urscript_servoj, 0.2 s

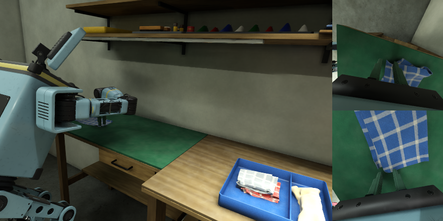R joints 116 17 -86 96 83 -91 -12, 498 -21 25, 3 2 -100, 100 1 3, 29. L joints 129 55 -101 117 90 -81 154, 467 247 28, 2 -2 -100, 100 3 2, 29. Torso joints 323. Base. Camera -477 -1053 513, 84 47 -27, 50 -86 5
servoj([2.0295, 0.3007, -1.4999, 1.6824, 1.4472, -1.5905, -0.2020]) # right
rq_move(188) # right
servoj([2.2504, 0.9572, -1.7659, 2.0478, 1.5712, -1.4170, 2.6889]) # left
rq_move(187) # left
set_torso([0.323])
set_base([0.000, 0.000, 0.0000])

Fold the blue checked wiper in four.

servoj([2.0175, 0.2977, -1.5067, 1.6756, 1.4340, -1.5803, -0.2050]) # right
servoj([2.2365, 0.9561, -1.7710, 2.0403, 1.5578, -1.4056, 2.6914]) # left
set_base([0.000, 0.000, -0.0002])
